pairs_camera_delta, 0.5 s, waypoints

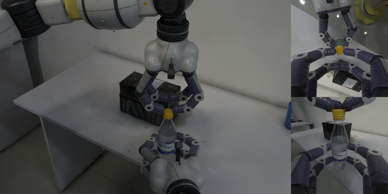R 69 161 974, -10 -34 94, 100 -6 8, 50, tips 29 -38 234, 29 38 234, -29 39 234, -29 -39 234. L 72 32 925, 0 82 57, -100 -5 7, 22, tips 29 24 211, 29 -24 211, -29 -11 210, -29 11 210. Camera 766, 0 -82 -57

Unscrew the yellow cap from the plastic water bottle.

R: position x=+0 y=+0 z=+0 grip=-15 thumb thumb_x=+0 thumb_y=+18 thumb_z=-5 index index_x=+0 index_y=-27 index_z=-9 middle middle_x=+0 middle_y=-29 middle_z=-10 ring ring_x=+0 ring_y=+28 ring_z=-9 | L: position x=+1 y=+9 z=+6 rotation rx=+0.1 ry=+0.0 rz=+0.0 grip=-15 thumb thumb_x=+0 thumb_y=-4 thumb_z=-2 index index_x=+0 index_y=+7 index_z=-2 middle middle_x=+0 middle_y=+4 middle_z=-2 ring ring_x=+0 ring_y=-4 ring_z=-2
